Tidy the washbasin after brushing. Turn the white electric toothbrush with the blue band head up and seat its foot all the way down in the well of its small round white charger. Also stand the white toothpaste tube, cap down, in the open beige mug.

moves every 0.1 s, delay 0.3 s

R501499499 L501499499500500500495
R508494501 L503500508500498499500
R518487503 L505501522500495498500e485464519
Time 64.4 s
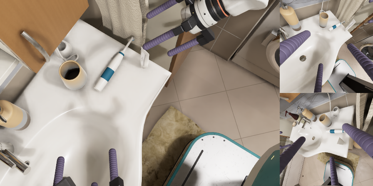C575 R507674333423562485477495597116e649649372 L469674255488567573581465546116e492646112

R525482506 L508502531499493497500e478457529
R528480507 L510502536499492496494e474462537
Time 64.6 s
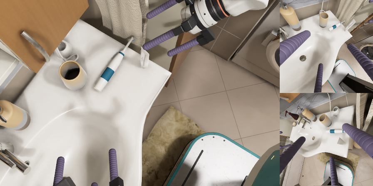C575 R507673333423562485477495597116e649649372 L469674255487567574581464546116e492646112

R530479506 L511502538500491495500e473467544
R531477506 L512502540500491495495e472474549
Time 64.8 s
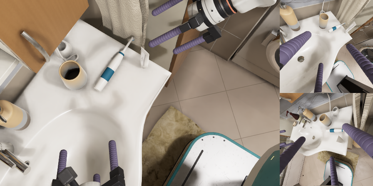C575 R512670334423562485477495597116e652649371 L470674261486568572578463550111e489638116

R532475506 L513502542500490495500e471481555
R534475506 L515503544500489495494e471489560
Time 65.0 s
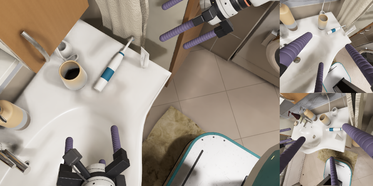C575 R518666336423562485477495597116e658650368 L472675270483569570573461556105e483629124

R533476506 L517503545500488495500e473497565
R530478506 L519503545500488494493e476504567
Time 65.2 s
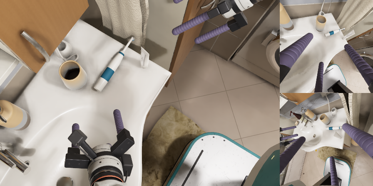C575 R525660337423562485477495597116e665651364 L475676279481570569567458561100e477623135

R522483504 L521503543500488494500e481507567
R513490502 L522503539500487494500e490500564
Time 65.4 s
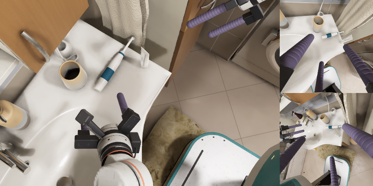C575 R533655339423562485477495597116e671653360 L478677289478572566560456567094e471620148

R507494500 L525504536499487494493e497497563
L530504532499487493500e503496561
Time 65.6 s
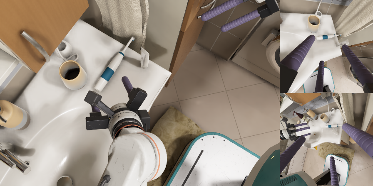C575 R539651340423562485477495597116e675655357 L483678299476573564551454573087e465620163

L534505530500486493491e507498561
L535508530500486493500e510502561
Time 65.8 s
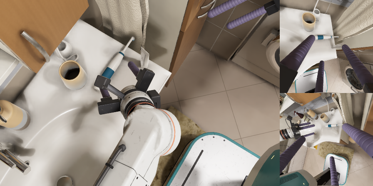C575 R541649341423562485477495597116e677656355 L488679308473575560541452578083e463620178

L532515529499486493490e513505558
L519522527499488494500
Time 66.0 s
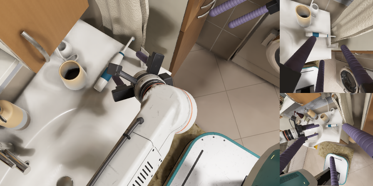C575 R542649341423562485477495597116e677656355 L495680316471577557530451582075e464619192

L507525522500491495500
R500499498 L500519514500494497500
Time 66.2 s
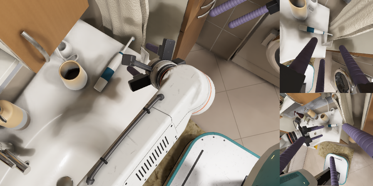C575 R542649341423562485477495597116e677656355 L503683323469579553517450585066e466620206

L499510507500497498500
L500503502
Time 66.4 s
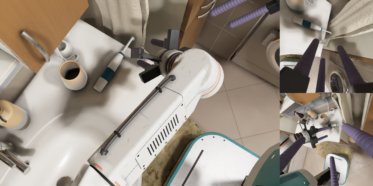C575 R542649341423562485477495597116e676656355 L506688329468581549508451587061e469621217

hold
hold
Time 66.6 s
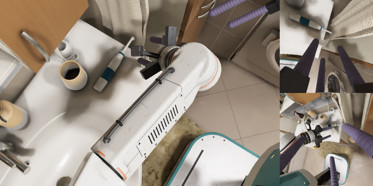C575 R542649341423562485477495597116e676656355 L506692332468582547503451587061e470624222

hold
hold
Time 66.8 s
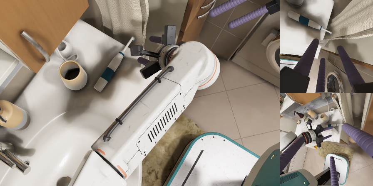C575 R542649341423562485477495597116e677656355 L506693332468582547502451587061e470625223

hold
R501498498 L501498498
R501498497 L501498497
hold
R500498498
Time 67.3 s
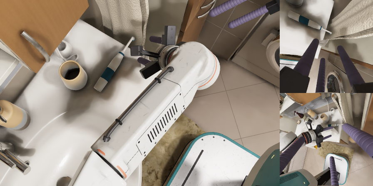C575 R542649341423562485477495597116e677656355 L506693332469582548503451587061e470625223

hold
L500499499500500500494
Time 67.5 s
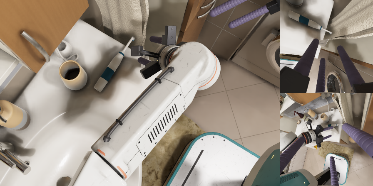C575 R542649341423562485477495597116e677656355 L506693332468582548503451587061e470625223

L497506503
L493516508501500500488
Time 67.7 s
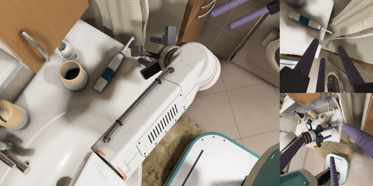C575 R542648341423562485477495597116e676656355 L506693332468582548503451587061e470625223

L490523512
L490525514500500500460
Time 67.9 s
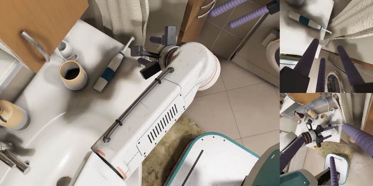C575 R542648341423562485477495597116e676656355 L506693332468582548503451587061e470625223

L493519510500500501460
L497508504501500501467
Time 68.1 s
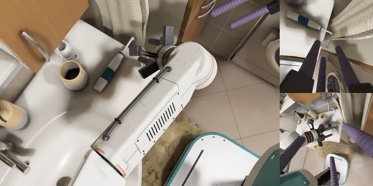C575 R542648341423562485477495597116e676656355 L505696334468582548503450587049e470628224

R501499498 L499502499
hold
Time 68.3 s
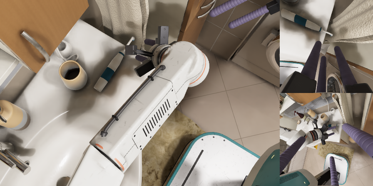C575 R542648341423562485477495597116e676656355 L502702337469582548502451587033e470631226

hold
hold
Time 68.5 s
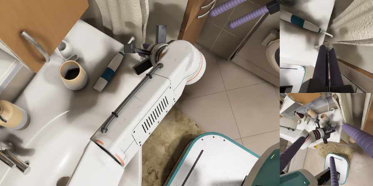C575 R542648341423562485477495597116e676656355 L502704339468582548503450587011e470633227

L500499499
L501493498
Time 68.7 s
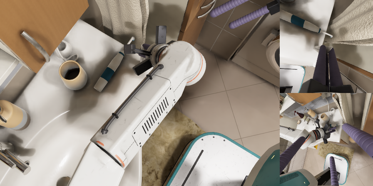C575 R542648340423562485477495597116e677656355 L501704339468581548503450586010e470633227

L501484496
L502476494
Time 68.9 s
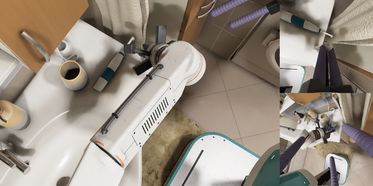C575 R542649341423562485477495597116e677656355 L501704339468581548503450586010e470633227

L502477494
L501483495
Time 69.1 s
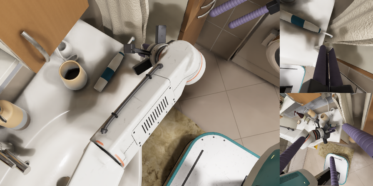C575 R542649341423562485477495597116e676656355 L501703339468582548503450587010e470632227

L501490497
hold
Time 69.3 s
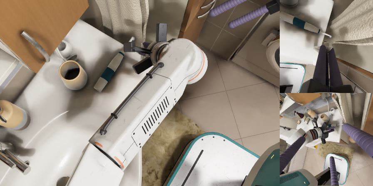C575 R542649341423562485477495597116e676656355 L502698338468582548503450587010e470630225

hold
hold
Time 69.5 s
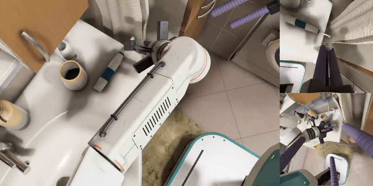C575 R542648341423562485477495597116e677656355 L502694337468581548503450587010e470628224

R491509496499506495497 L485490484502497502500
R482519494497512490494 L469482469504494504500
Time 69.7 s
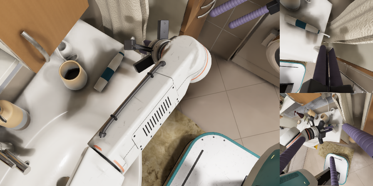C575 R542649341423562485477495597116e677656355 L502694337468582548503450587010e470627224

R477522492497513488500 L462480462505494504500
R478523492497514488497 L463481463505494504500
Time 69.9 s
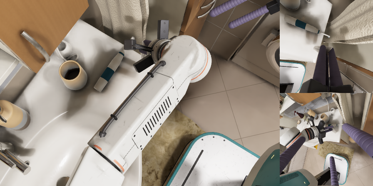C575 R542649341423563486478496598116e677656355 L501693336467581548503450587010e470627224

R480523493496515489500 L464481465505493504500
R480524494496514490496 L465481465505492505500
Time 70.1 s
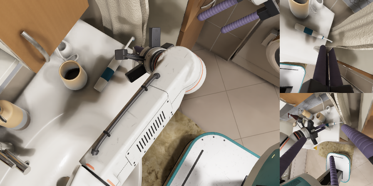C575 R537654340428569491488501599110e671653360 L493689329462578550500446584010e467625216

R479524494497514490500 L465480464505493505500
R478524492497515490497 L465480464505493505500
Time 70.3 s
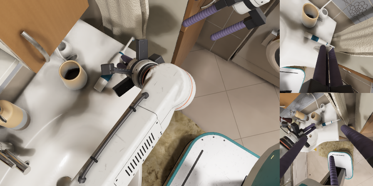C575 R531660338434575496499504600107e662650365 L485685321458575551498443582010e464623206

R476525491497516491500 L467482467504493504500e500495460
R475526492496517493496 L472485471503494504500
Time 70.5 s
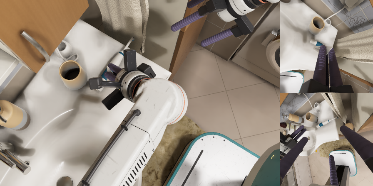C575 R527665337440580500510507599103e653647370 L477681313452571551496439579010e463622196

R475526492496517495500 L482489481502496503500
R474527492497517496496e451501506 L491493489502498502500
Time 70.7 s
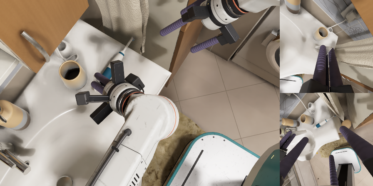C575 R522671336447584505523509597100e643644374 L469676305447567552494436577010e462621186

R472526492497517499500e452506503 L496496495
R472527491498518501496
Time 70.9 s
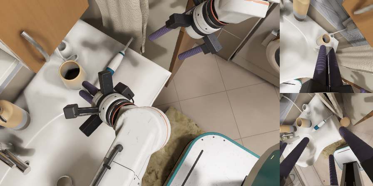C575 R516677334452587509536510593096e631642377 L463674300443565551492434575010e463620178

R472526492499518504500
R472526493499517506494
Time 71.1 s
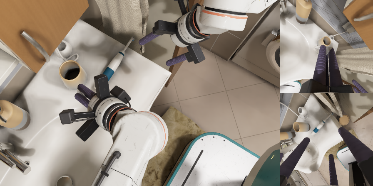C575 R509684332456589513548512587092e621642378 L462672298442564551492433574010e463621175

R472528495499517506500
R473531498499517505492
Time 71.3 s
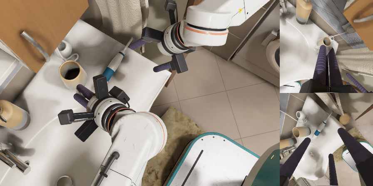C575 R503690331457589517560513579088e610643378 L461672298442564551492433574010e463621174

R477533502498515503500
R481532506498513501500
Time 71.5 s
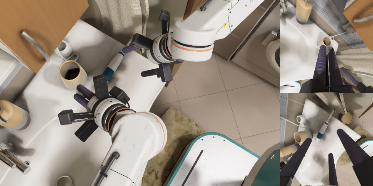C575 R496696329456587522569517570082e602645377 L461672298442564551492433574010e463621174

R488522505498509500500
R494512503499505500500
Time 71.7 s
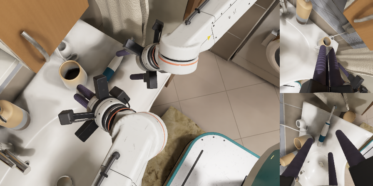C575 R490704329457586527577520561074e594648376 L461672298442564551492433574010e463620174

R499504501500502501500
hold
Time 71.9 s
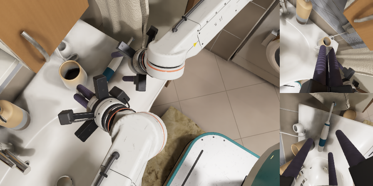C575 R486711331459587530582521553074e588651375 L461673298442564551492433574010e463620174

hold
hold
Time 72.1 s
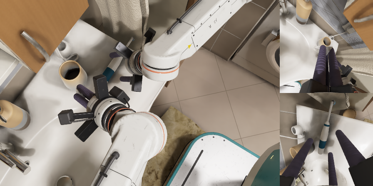C575 R485713331460587530584521550074e586653374 L461673298442564551492433574010e463620174

hold
hold
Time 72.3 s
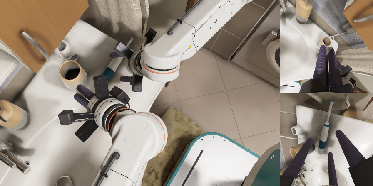C575 R485713331460586530584522550074e586653374 L461672298442564551492433574010e463620174

R501499500
L502499500
R501499500
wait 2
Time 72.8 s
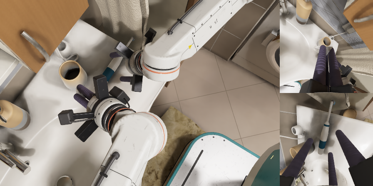C575 R485713332460586530584522550074e587653374 L461672298442564551492433574010e463621174

hold
R493513505500500500484
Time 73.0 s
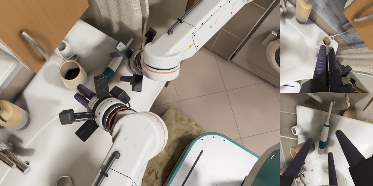C575 R485713332460586530584521550074e587653374 L462673298442564551492433574010e463620175

R487527509500500499478
R488525508 L500500500
R493515506500500500473
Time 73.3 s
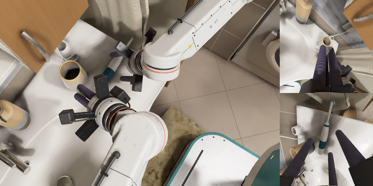C575 R485713332460586530584521550074e587653374 L462673298442564551492433574010e463620175

R496510503
R497509502
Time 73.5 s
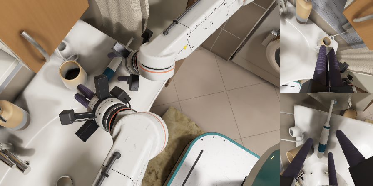C575 R482719334461587530584521550074e585656374 L462672298442564551492433574010e463620175

R498505502
hold
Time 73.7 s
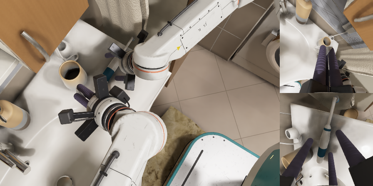C575 R480723335461587530584520550074e584658373 L461673298442564551492433574010e463621175

hold
R501499499500500501460
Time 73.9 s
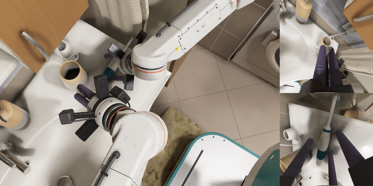C575 R479725336461587530584521550065e584659373 L462673298442564551492433574010e463620175

R501499499500500500460
R501499499500500500461
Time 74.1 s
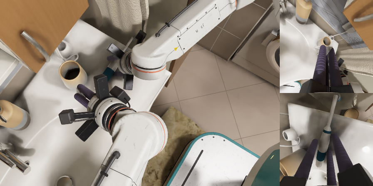C575 R479726336461587530584521550047e584659373 L461673298442564551492433574010e463620175

hold
R500497499
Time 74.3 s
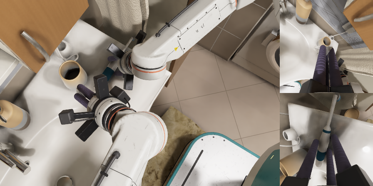C575 R479726336460587530584521550039e584659373 L461673298442564551492433574010e463620175

R499485500503499500500e496495499
R498473501506497500500e495489499
